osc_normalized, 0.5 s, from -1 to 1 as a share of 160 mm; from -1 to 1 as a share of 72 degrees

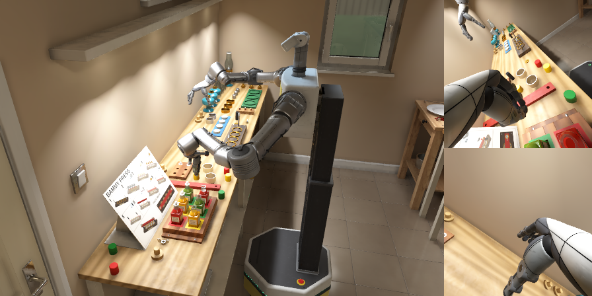R 625 -252 1149, 0 0 -100, 100 0 0, 104, tips 9 -10 133, 25 112 135, 7 113 135, -11 113 131. L 501 286 1006, 2 0 -100, -12 99 0, 4, tips 17 -38 134, 25 -59 135, 7 -57 135, -11 -45 61. Base. Camera 76 1668 1915, 18 -86 -48, -98 -21 0

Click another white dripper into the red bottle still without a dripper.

[0.000, 0.002, 0.001, 0.000, 0.000, 0.000, -1.00, 0.000, 0.000, 0.000, 0.000, 0.000, 0.000, 0.000, 0.000, 0.000, 0.000, 0.000, 0.000, -0.304, 0.413, 0.032, -0.001, 0.002, -0.105, 1.00, -0.006, -0.002, 0.000, 0.000, 0.000, 0.000, 0.002, 0.011, -0.004, 0.000, -0.009, -0.001, 0.000, 0.000, 0.000]
